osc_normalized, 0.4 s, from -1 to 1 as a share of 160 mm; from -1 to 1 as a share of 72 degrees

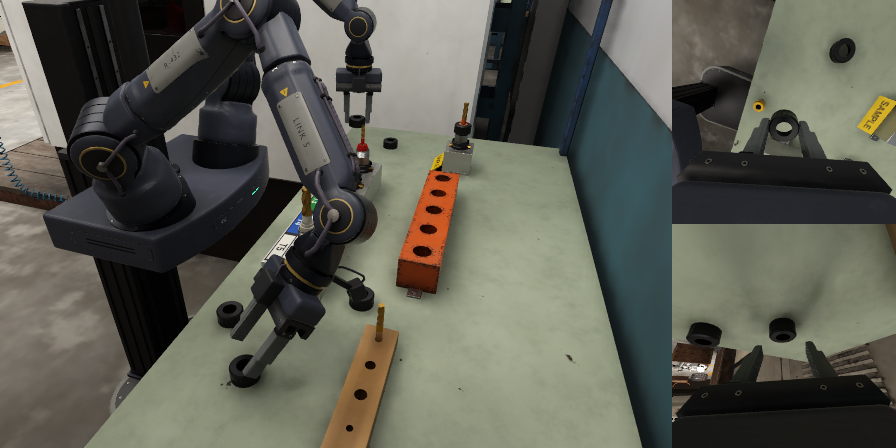R 401 -397 900, -47 -44 -76, 68 -74 1, 61. L 341 334 977, 0 0 -100, 95 30 0, 41. Base. Camera 648 -771 1369, -26 81 -53, 95 32 1

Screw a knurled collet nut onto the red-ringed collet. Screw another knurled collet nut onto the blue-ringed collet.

[-0.012, -0.016, 0.000, 0.192, -0.182, 0.104, -0.11, 0.000, 0.000, 0.000, 0.000, 0.000, 0.000, 0.43, 0.000, 0.000, 0.000]
